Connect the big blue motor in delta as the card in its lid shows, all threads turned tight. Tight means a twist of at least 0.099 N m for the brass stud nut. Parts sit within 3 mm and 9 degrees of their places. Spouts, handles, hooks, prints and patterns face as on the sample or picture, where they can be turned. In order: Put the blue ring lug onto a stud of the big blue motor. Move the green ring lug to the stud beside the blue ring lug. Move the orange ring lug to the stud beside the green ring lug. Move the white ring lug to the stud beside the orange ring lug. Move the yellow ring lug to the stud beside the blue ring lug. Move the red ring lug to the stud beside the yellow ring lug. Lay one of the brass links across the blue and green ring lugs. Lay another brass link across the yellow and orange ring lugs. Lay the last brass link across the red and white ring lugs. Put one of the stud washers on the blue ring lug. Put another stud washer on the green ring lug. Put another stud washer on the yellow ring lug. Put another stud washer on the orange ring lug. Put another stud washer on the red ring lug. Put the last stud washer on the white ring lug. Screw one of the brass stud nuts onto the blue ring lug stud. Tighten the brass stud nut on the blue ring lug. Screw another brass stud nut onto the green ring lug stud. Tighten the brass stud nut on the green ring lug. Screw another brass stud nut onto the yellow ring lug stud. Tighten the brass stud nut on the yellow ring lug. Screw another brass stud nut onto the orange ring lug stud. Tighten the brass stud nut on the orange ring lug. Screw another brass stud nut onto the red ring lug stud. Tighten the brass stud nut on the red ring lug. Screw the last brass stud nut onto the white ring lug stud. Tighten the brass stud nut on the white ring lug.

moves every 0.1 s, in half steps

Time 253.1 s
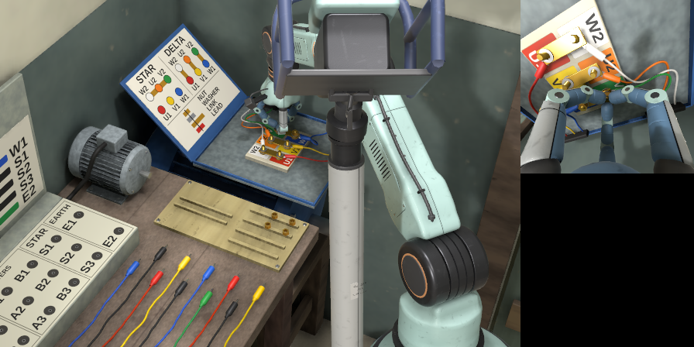C543 R520831648500600500495500600007t500489633i510506633m489506633e553738574

R503500500500608500500t500511492i486491488m515492489
R503502500500608500500
R503502500500608500500t500512491i485491487m516492487
R503502500500606500500
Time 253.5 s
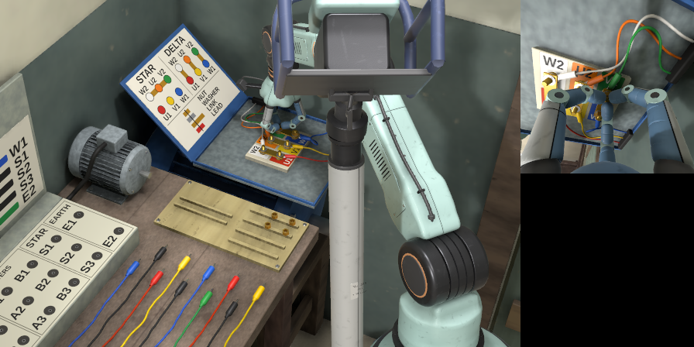C543 R520831648500600500570500572007t500489633i510506633m489506633e553739574

R503502500500602500500t500513490i484490486m517491486
R503500500501590501500i483490485
R503502500501568501500t500514489i482490484m518490485
R503502500499540501500t500515488i480490483m518489484
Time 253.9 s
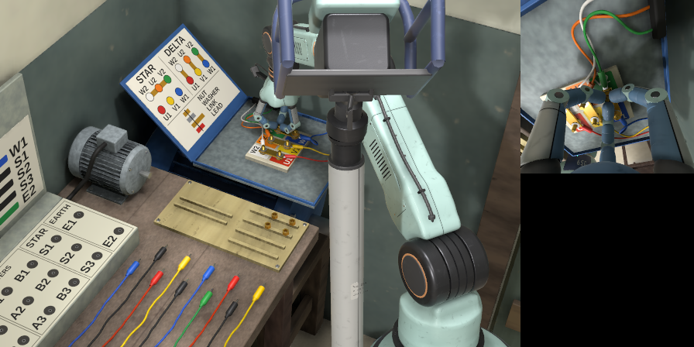C543 R520831648500600501599500514008t500489633i512505633m490508633e553738573

hold
Rt500516487i478490481m518487483
Rt500517486i477490480m519487481
Rt500513490i482492486m515489487
Rt500505497i493497496m506496496
Rt500499500i501500500m499500500
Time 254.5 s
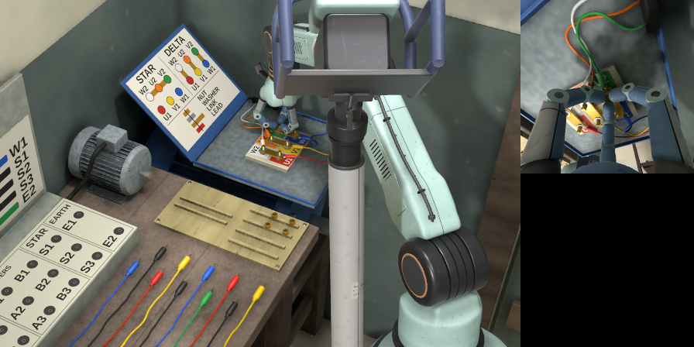C543 R520831648500600500600500508009t500488633i512504634m491508633e553738573

Rt500497500i503502500m497502500
Rt500495500i505503500m495503500
Rt500493500i504504500m494502500
Rt500495499
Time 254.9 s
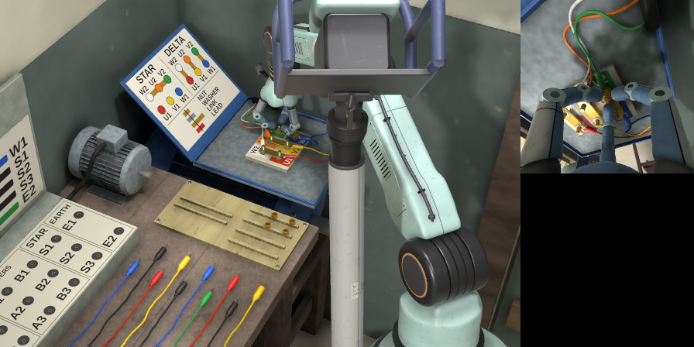C543 R521832648500600500600500508018t500483633i516507633m486510633e553738574

Rt500499499i500502499m498499499
hold
R500500500500492500500
R500498500500482500500
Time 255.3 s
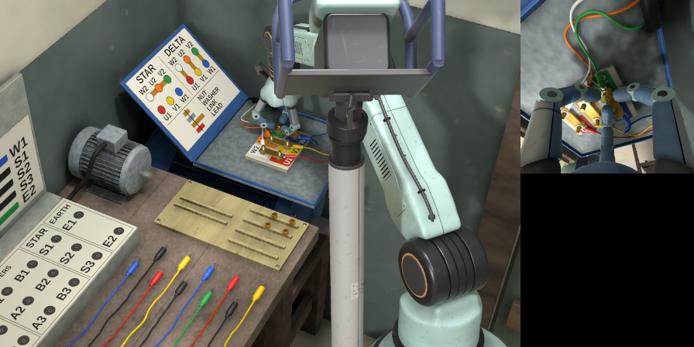C543 R521832648500600500599500511020t500482632i516509632m485509632e553738574

R500498500501466499500
R500498500501450499500
R500500500500430500500
R500498500500414500500
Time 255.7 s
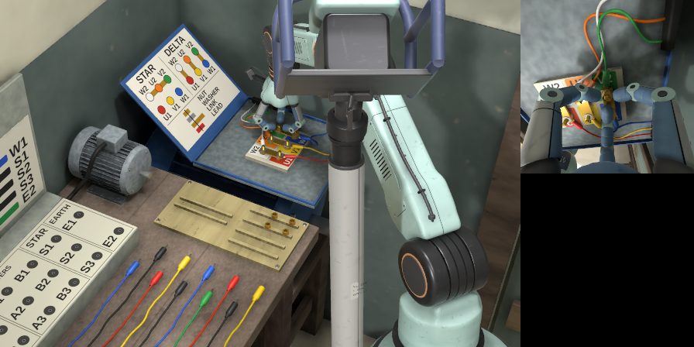C543 R521831648500600500588500547020t500482632i516509632m485509632e553738573

R500498500500408500500
R500498500500408500500
R500498500501406499500
R499498501501406499500
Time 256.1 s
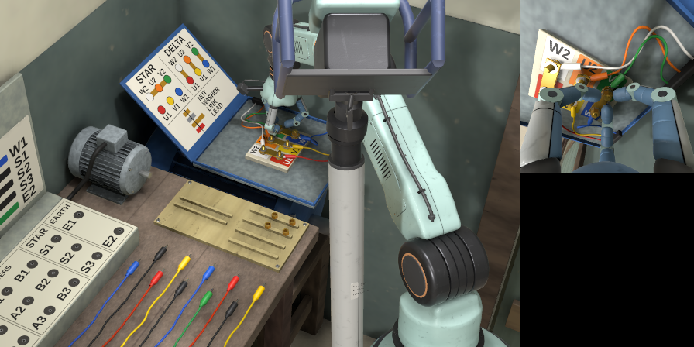C543 R521831648500600500537500593020t500482632i516509632m485509632e553738573

R500498500500406500500
R500500500500406500500
R500498500501408499500
R500498500501410499500
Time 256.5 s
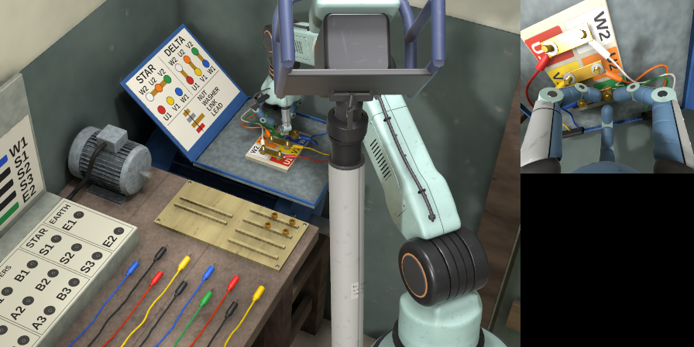C543 R521831648500600500466500594020t500482632i516509632m485509632e553738573

R500498500500424500500
R500500500499442499500
R500500500500468500500
R500500500500488500500
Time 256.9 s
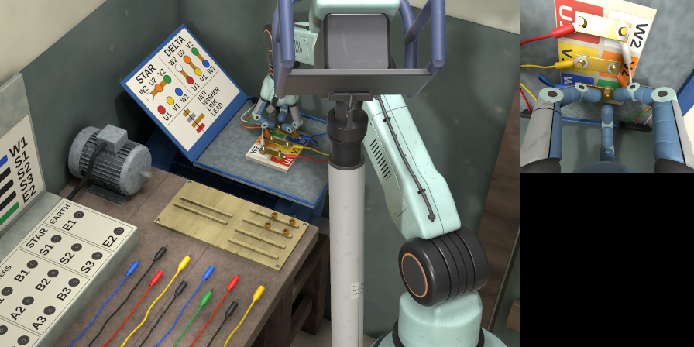C543 R520830648500600500429500571020t500482632i516509632m485509632e553738573

hold
hold
R499488499
R499474493
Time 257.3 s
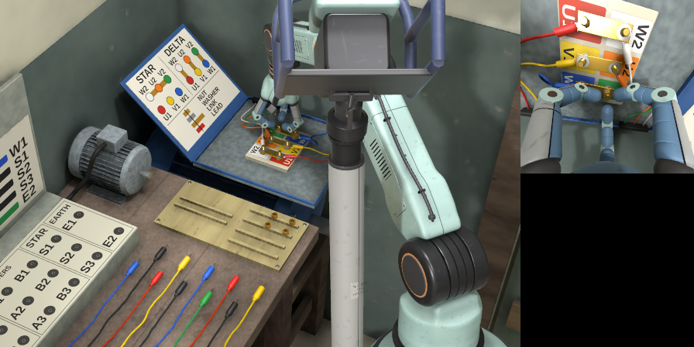C543 R520829648500600500429500570020t500482632i516509632m485509632e553737573

R498466473500496500500
R497464449500488500500
R492466425500482500500
R491472410500478500500
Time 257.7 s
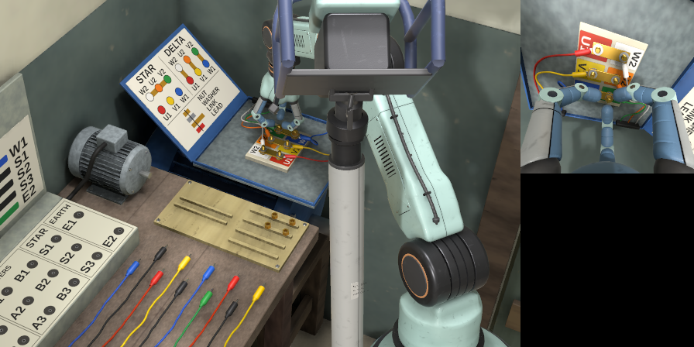C543 R519822638500600500423500564020t500482632i516509632m485509632e555726565

R491478401500476500500
R489484397499476499500
R489490397499478499500
R492494397499478499500
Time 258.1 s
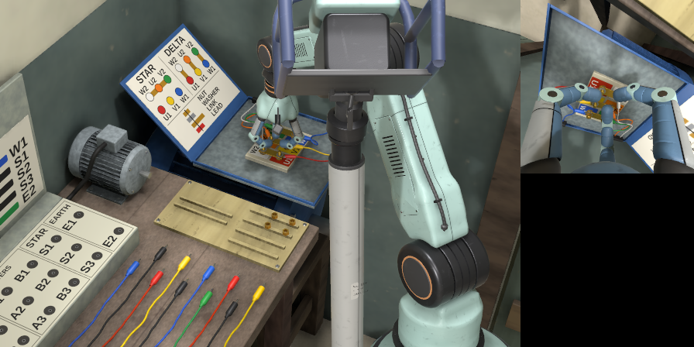C543 R517818615500600501413499549020t500482632i516509632m485509632e557712551

R492496397497476500500
R491500395497476500500
R489504397499476499500
R489506400499476499500
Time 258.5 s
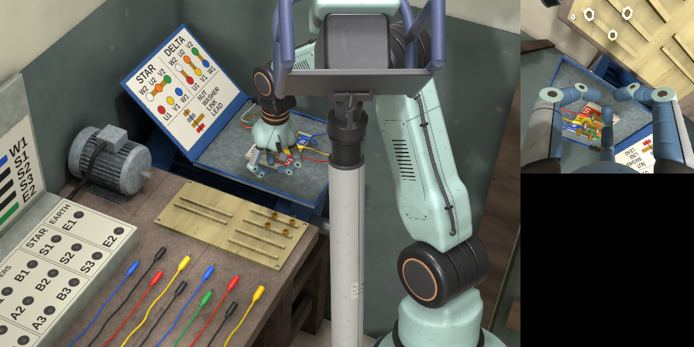C543 R515818592500600501405500532020t500482632i516509632m485509632e560704539

R491510404499476501500
R491516410499478501500
R492520425497478500500
R494522443497476500500
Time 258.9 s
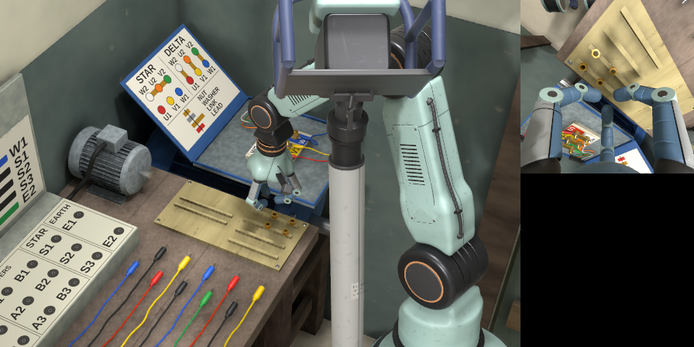C543 R513821573500600501401500515020t500482632i516509632m485509632e562700531

R497524466500476500500
R500522486500478500500
R500516497499480499500
R500512500499486499500
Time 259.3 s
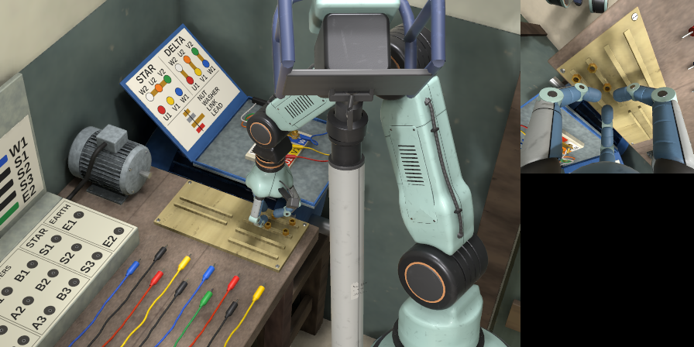C543 R513826568500600500400500498020t500482632i516509632m485509632e561701531

R500506500500492500500
R500502500
hold
hold
hold
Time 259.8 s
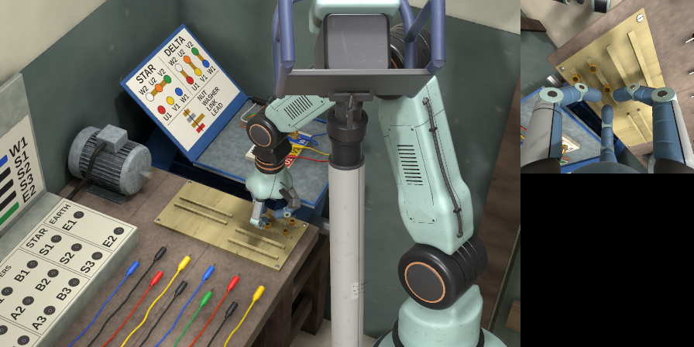C543 R513827568500600500400500494020t500482632i516509632m485509632e560701532

R500510500500504500500
R500522500500506500500
R500524500
R500520500
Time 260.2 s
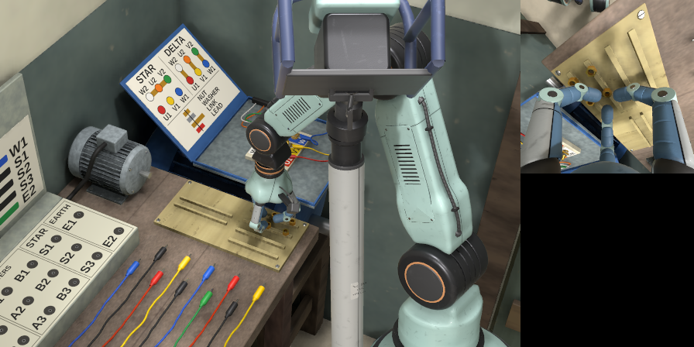C543 R513830568500600500400500497020t500482632i516509632m485509632e558702534

R500516500
R500510500
R500504500
hold
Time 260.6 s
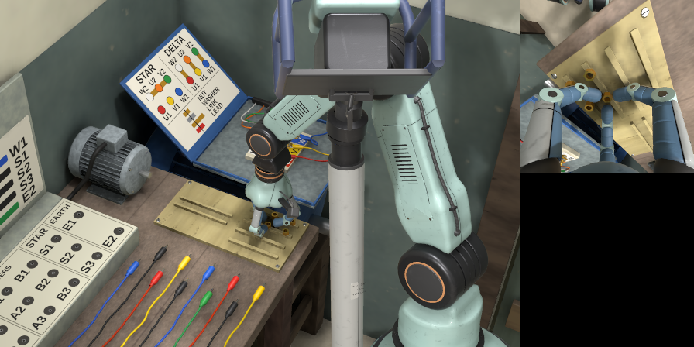C543 R513833568500600500400500497020t500482632i516509632m485509632e557703535

hold
Rt500505500i496498500m504498500
hold
Rt500505500i496498500m504498500
Rt500504500i496498500m504498500
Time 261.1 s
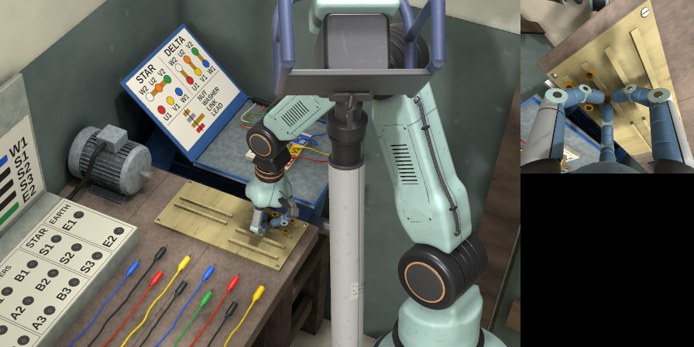C543 R513833568500600500400500497011t500487632i512507633m488507632e557703535

Rt500504500i496498500m504498500
Rt500502500i496498500m504497500
R500502500t500501499i498499498m502499498
Rt500503497i495497496m504497496
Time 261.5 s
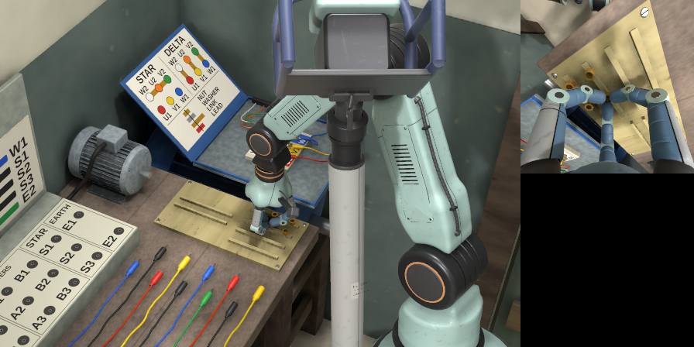C543 R513833568500600500400500497008t500489633i511506633m490506633e557703535

hold
hold
R500494500m505497497
R500486500500498500500i494497496m506497496
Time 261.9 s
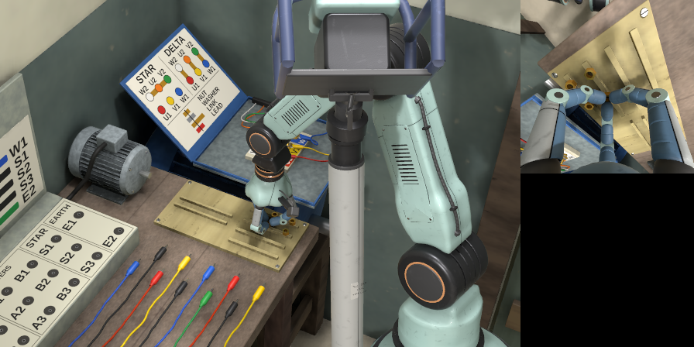C543 R512832568500600500400500497008t500489632i511506632m490506632e558703534

R500478503500492500500t500504497
R501472510500482500500t500505497i493496495m507496495
R504466527500474500500
R509462548500468500500
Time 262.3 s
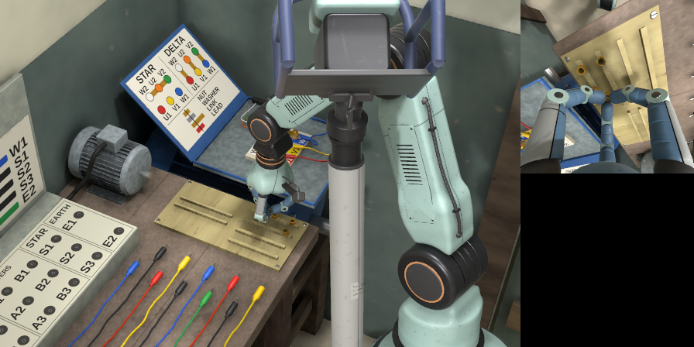C543 R513825572500600500402500482007t500489632i511506632m490506632e560701533

R515464571500466500500
R516470589500466500500
R518480596501466499500
R518486599501466499500
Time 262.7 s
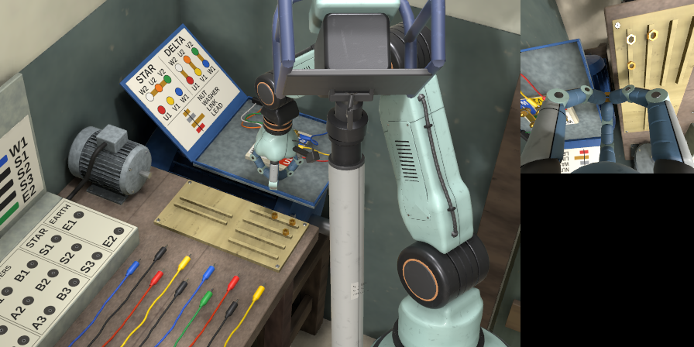C543 R517819592500600500410500457007t500489632i511506632m490506632e561703537

R518490602501464499500
R519496600501464499500
R519502600501466499500
R518506599503466500500
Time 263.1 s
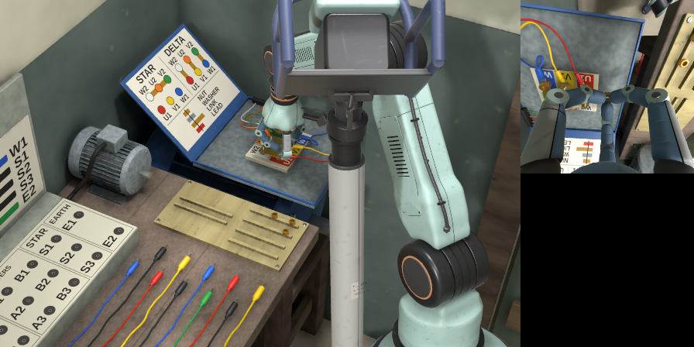C543 R521818614500600499425500434007t500489632i511506632m490506632e559710549

R516510595501466501500
R516516589501466501500
R513522572503466500500
R509524551501466499500
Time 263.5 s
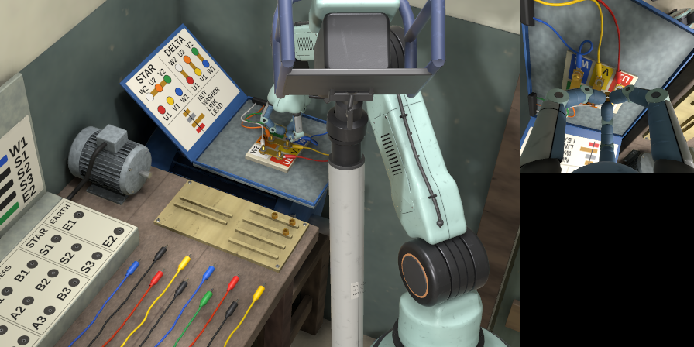C543 R524822632500600499444499417007t500489632i511506632m490506632e558720560

R504524527501466499500
R502522513503466500500
R500516503503472500500
R500512500500478500500
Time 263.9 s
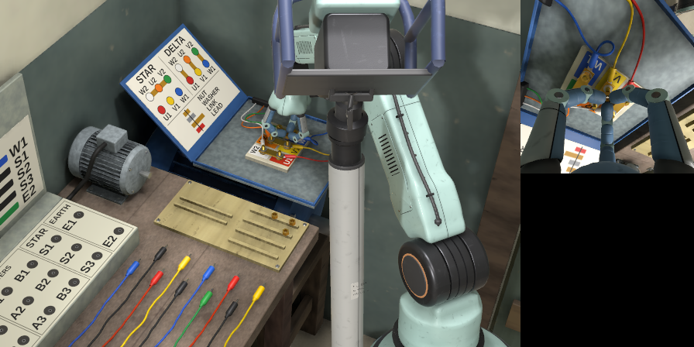C543 R525827634500600500465500406007t500489632i511506632m490506632e557724564

R499506499500488500500
R500502500
hold
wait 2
R500504500
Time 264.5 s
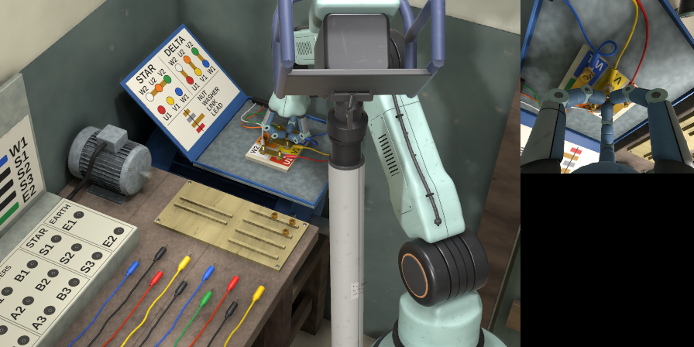C543 R525827634500600500468500405007t500489632i511506632m490506632e557724564

R500508500
R500510500
R500510500
R500508500
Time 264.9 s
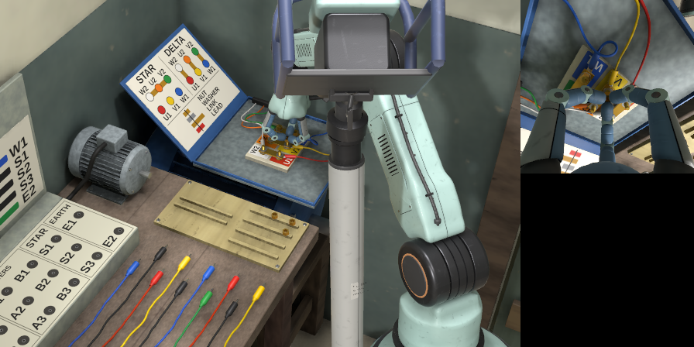C543 R525829634500600500468500405007t500489632i511506632m490506632e557725565

R500506500
hold
hold
hold
R500504500
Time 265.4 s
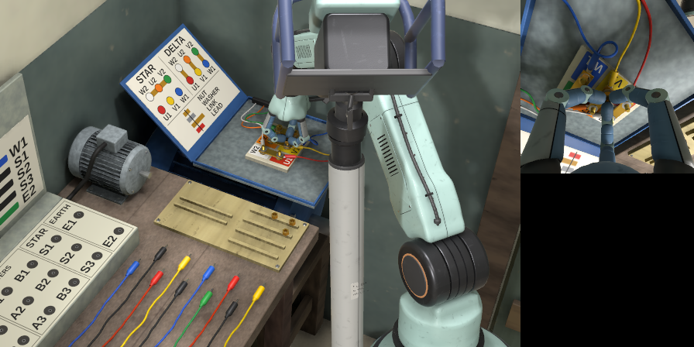C543 R525830634500600500468500405007t500489632i511506632m490506632e556725565

R500506497500504500500
R500504497500526500500
R499502499500552500500
R499502499500578500500
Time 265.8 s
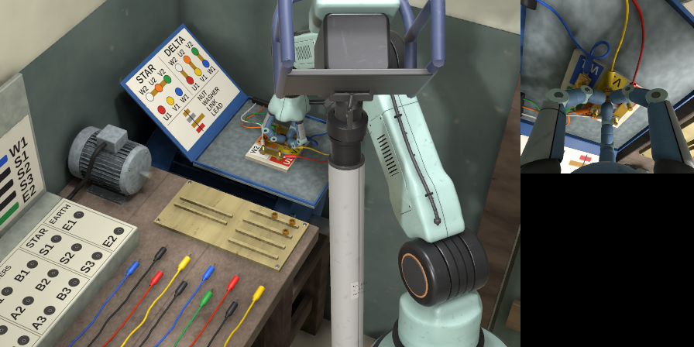C543 R525831634500600500450500414007t500489632i511506632m490506632e556725565

R500502500499596501500
R500502500499604501500
R499502499500606500500
R499502499500606500500
